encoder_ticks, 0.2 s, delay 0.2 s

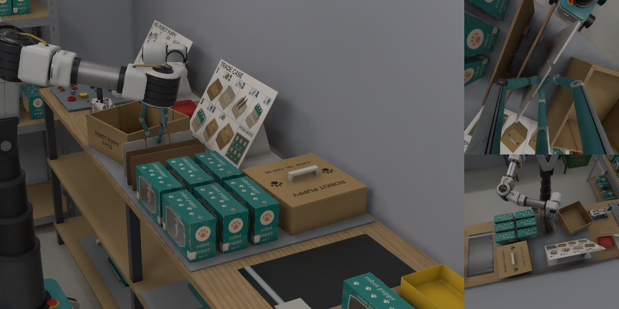R joints 77 34 -85 97 -101 89 155, 490 -66 124, 0 0 -100, 5 100 0, 0, tips 0 -8 199, 3 3 199, -4 3 199. Torso joints 417. Base. Camera -394 -2048 1044, 46 79 -41, 86 -50 1
2927,2439,1082,3150,894,3058,3811,0,0,-8,199,3,3,199,-4,3,199,417,0,0,2048

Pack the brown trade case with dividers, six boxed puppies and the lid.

3022,2435,1124,3162,984,3148,3820,24,0,11,191,-20,-11,187,18,-10,187,418,0,0,2048
